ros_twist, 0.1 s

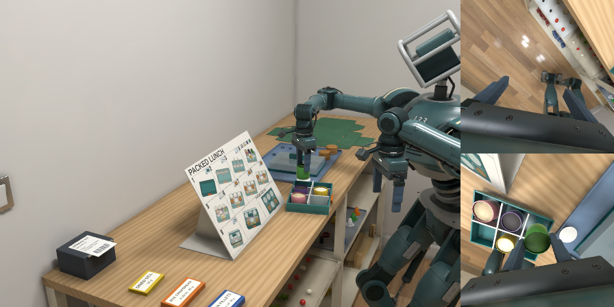R 421 -207 111, 0 0 -100, 23 -97 0, 49. L 337 327 220, 0 0 -100, 0 -100 0, 110. Base. Camera 841 1389 751, -8 -94 -34, -99 10 -3

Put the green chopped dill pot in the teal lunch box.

right_twist: {linear: {x: 0.000, y: 0.000, z: -0.090}, angular: {x: 0.00, y: 0.00, z: 0.00}}
right_gripper: {position: 0.044}
left_twist: {linear: {x: 0.000, y: 0.000, z: 0.000}, angular: {x: 0.00, y: 0.00, z: 0.00}}
left_gripper: {position: 0.110}
cmd_vel: {linear: {x: 0.000, y: 0.000}, angular: {z: 0.00}}
